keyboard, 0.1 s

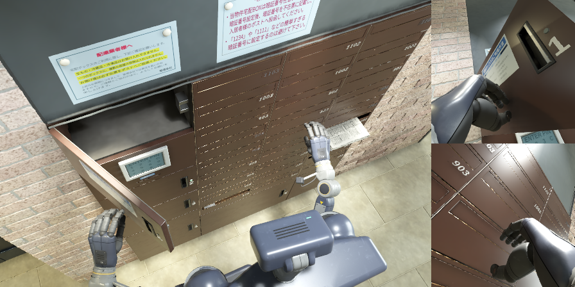R 380 1257 771, -18 37 91, -7 -93 37, 50, tips 15 14 124, 21 79 125, 4 80 125, -13 80 122, -27 82 109. L -249 1020 344, 20 24 95, 15 95 -27, 11, tips 15 -34 124, 21 -60 125, 4 -60 125, -13 -61 122, -28 -63 109. Camera 2338, 1 87 50, 100 -2 0

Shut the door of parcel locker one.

L> d12 w19
